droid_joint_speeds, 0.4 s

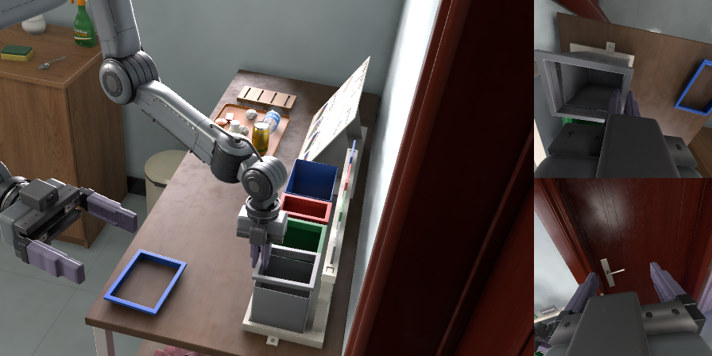R joints -33 19 -12 134 21 -12 6, 438 -246 1286, 100 0 -4, 0 -100 0, 94. L joints 10 -4 -8 70 3 -77 -72, 489 159 937, 7 -4 -100, -97 -22 -6, 10. Torso joints 720. Base. Camera 815 -651 1797, -30 75 -59, 90 44 9

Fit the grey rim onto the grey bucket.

[0.00, 0.00, 0.00, 0.00, 0.00, 0.00, 0.00, 0.00, 0.04, -0.04, 0.03, -0.12, 0.11, 0.09, -0.13, 1.00, 0.001, 0.000, 0.000, 0.000]
